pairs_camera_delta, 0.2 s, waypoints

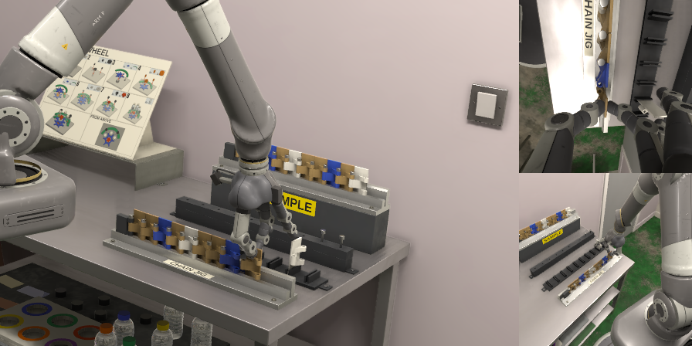R -10 154 1811, 1 91 41, 57 -34 75, 0, tips 0 -11 175, 30 95 176, 0 9 177, -30 103 173. Base. Camera 775, 8 -95 -29

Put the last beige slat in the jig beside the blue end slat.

position x=-3 y=+1 z=+2 thumb thumb_x=+0 thumb_y=+21 thumb_z=-11 index index_x=+0 index_y=+0 index_z=+0 middle middle_x=+0 middle_y=-34 middle_z=-21 ring ring_x=+0 ring_y=+5 ring_z=-4 | base forward=+0 left=+0 turn_left=+0.0
